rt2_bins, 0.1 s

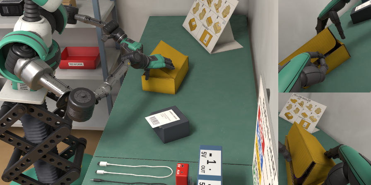R 559 54 102, 11 41 -90, 86 42 30, 96, tips 15 -12 123, 21 100 126, 3 100 127, -12 107 122, -28 105 102. L 459 181 72, 15 -17 -97, -89 41 -21, 0, tips 33 -78 94, 28 -111 121, 5 -40 64, -10 -38 59, -22 -37 55. Base. Camera 579 -1538 982, -6 85 -53, 100 2 -8

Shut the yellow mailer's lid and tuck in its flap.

0 126 128 134 126 127 129 19 128 128 128 128 129 128 128 129 128 128 128 128 128 128 128 120 135 134 130 131 129 255 128 128 128 128 128 128 128 128 128 128 128 128 128 128 128 128 128 128
